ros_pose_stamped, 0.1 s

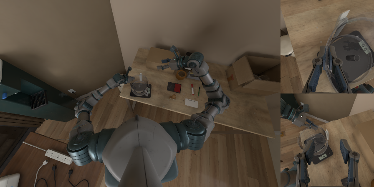R 480 -205 1289, 50 60 -62, 76 -64 0, 55. L 551 6 1040, 45 -50 -74, -71 -70 4, 4. Base. Head -6 66. Camera 47 -9 1808, 40 -4 -92, -11 -99 0
right_pose: {position: {x: 0.4801, y: -0.2054, z: 1.2887}, orientation: {x: -0.817, y: -0.379, z: -0.394, w: 0.186}}
right_gripper: {position: 0.0548}
left_pose: {position: {x: 0.5510, y: 0.0062, z: 1.0400}, orientation: {x: 0.863, y: -0.353, z: 0.326, w: 0.154}}
left_gripper: {position: 0.0043}
base: {forward: 0.0000, left: 0.0000, turn_left: 0.000}
head: {pan: -0.111, tilt: 1.152}

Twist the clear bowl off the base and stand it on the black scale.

right_pose: {position: {x: 0.4798, y: -0.2056, z: 1.2889}, orientation: {x: -0.817, y: -0.379, z: -0.394, w: 0.185}}
left_pose: {position: {x: 0.5504, y: 0.0063, z: 1.0254}, orientation: {x: 0.864, y: -0.352, z: 0.325, w: 0.158}}
left_gripper: {position: 0.0000}
base: {forward: 0.0000, left: -0.0001, turn_left: 0.000}
